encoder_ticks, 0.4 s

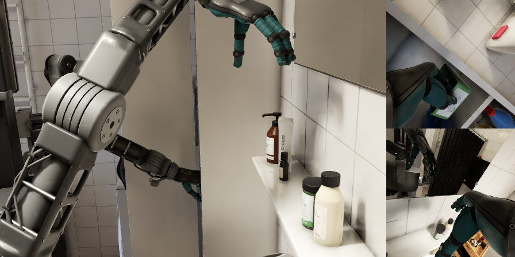R joints 153 1 -120 36 -80 112 -103, 529 -156 1460, 24 0 -97, 48 -87 12, 96, tips 15 -12 123, 21 106 124, 4 106 125, -13 107 122. L joints -15 111 -6 111 -136 6 -135, 568 427 920, 42 7 -91, -83 43 -35, 0, tips 16 -39 124, 21 -52 126, 5 -50 124, -12 -48 122. Torso joints 406. Base. Camera 207 -848 1523, 25 94 -25, 96 -26 -4
3790,2057,686,2457,1140,3323,873,96,15,-12,123,21,106,124,4,106,125,-13,107,122,1872,3312,1977,3315,504,2119,515,0,16,-39,124,21,-52,126,5,-50,124,-12,-48,122,406,0,0,2048

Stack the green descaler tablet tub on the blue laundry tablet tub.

3790,2057,686,2456,1140,3323,873,96,15,-12,123,21,106,124,4,106,125,-13,107,122,1907,3354,1950,3321,528,2102,529,0,20,-74,106,19,-29,115,5,-44,120,-11,-43,119,406,0,0,2048
